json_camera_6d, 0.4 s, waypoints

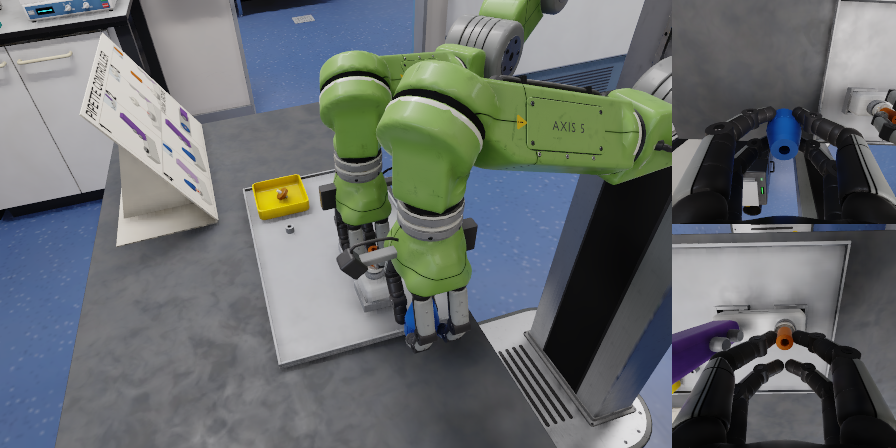R 39 46 687, 7 76 65, 27 61 -75, 14, tips 18 -14 147, 18 16 147, -18 8 144, -18 -8 144. L 98 111 531, 8 76 64, -28 -61 75, 17, tips 19 16 146, 18 -17 145, -18 -15 146, -18 15 146. Base. Camera 570, -7 -76 -65
{"right": {"position": [0.039, 0.046, 0.687], "rotation": [0.960, -0.228, 0.164, 0.272, 0.608, -0.746], "gripper": 0.014, "thumb": [0.018, -0.014, 0.147], "index": [0.018, 0.016, 0.147], "middle": [-0.018, 0.008, 0.144], "ring": [-0.018, -0.008, 0.144]}, "left": {"position": [0.098, 0.111, 0.531], "rotation": [-0.958, 0.234, -0.164, -0.275, -0.605, 0.747], "gripper": 0.017, "thumb": [0.019, 0.016, 0.146], "index": [0.018, -0.017, 0.145], "middle": [-0.018, -0.015, 0.146], "ring": [-0.018, 0.015, 0.146]}, "base": [0.000, 0.000, 0.000]}

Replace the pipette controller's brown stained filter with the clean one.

{"right": {"position": [0.039, 0.046, 0.687], "rotation": [0.960, -0.228, 0.164, 0.272, 0.608, -0.746], "gripper": 0.021, "thumb": [0.018, -0.018, 0.147], "index": [0.018, 0.019, 0.147], "middle": [-0.018, 0.011, 0.144], "ring": [-0.018, -0.011, 0.144]}, "left": {"position": [0.098, 0.111, 0.531], "rotation": [-0.958, 0.234, -0.164, -0.275, -0.605, 0.747], "gripper": 0.002, "thumb": [0.018, 0.008, 0.143], "index": [0.020, -0.005, 0.141], "middle": [-0.016, -0.006, 0.142], "ring": [-0.016, 0.005, 0.142]}, "base": [0.000, 0.000, 0.000]}
